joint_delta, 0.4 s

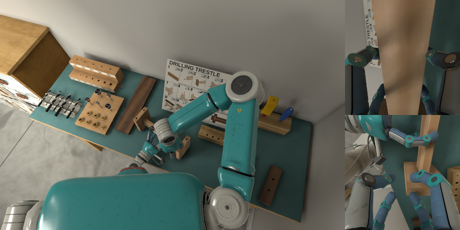R joints 100 41 -103 131 -94 63 12, 284 -115 164, 0 -2 -100, 11 -99 2, 36, tips 0 -24 123, 24 0 123, 0 25 124, -24 0 123. L joints 1 6 -51 92 -95 -12 143, 390 -66 75, 78 -63 0, -44 -54 -72, 79, tips 0 48 123, 45 0 122, 0 -45 122, -48 0 122. Torso joints 569. Base. Camera 28 -166 1025, 44 4 -90, -4 -100 -7

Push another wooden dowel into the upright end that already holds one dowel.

R514556516512539506439478t500513497i483500494m500482494r517500494 L496496504499506504490485t500460486i441492462m507560462r553495474 B500500500
